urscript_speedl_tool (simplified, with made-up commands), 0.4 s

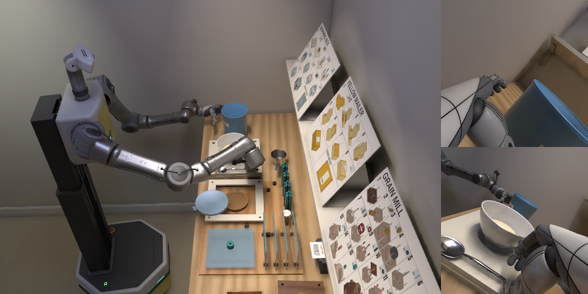R 42 1355 1532, -8 97 24, -1 -25 97, 22, tips 15 32 134, 25 70 135, 6 70 135, -11 70 131. L -46 1351 1927, 70 22 -68, -70 -2 -72, 104, tips 6 38 116, 25 -142 112, 7 -143 112, -11 -143 108. Base. Camera 1432, -4 63 78, 100 6 0

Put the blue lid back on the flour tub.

right: speedl(in_tool([0.001, 0.008, -0.037, 0.00, 0.00, 0.00]), a=5)
right: rq_move(201)
right: set_thumb([0.000, 0.000, 0.000])
right: set_index([0.000, 0.000, 0.000])
right: set_middle([0.000, 0.000, 0.000])
right: set_ring([0.000, 0.000, 0.000])
left: speedl(in_tool([0.000, 0.000, 0.000, 0.00, 0.00, 0.00]), a=5)
left: rq_move(0)
left: set_thumb([0.000, 0.000, 0.000])
left: set_index([0.000, 0.000, 0.000])
left: set_middle([0.000, 0.000, 0.000])
left: set_ring([0.000, 0.000, 0.000])
set_base([0.000, 0.000, 0.000])
